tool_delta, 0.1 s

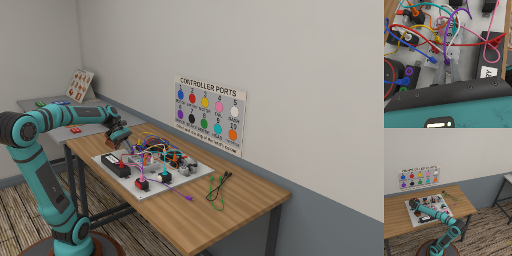R -305 640 1433, 57 76 -31, -47 0 -88, 12. Base. Camera 725, 1 33 94, 100 -3 0

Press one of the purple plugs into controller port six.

R498500503500500500488 B500500500
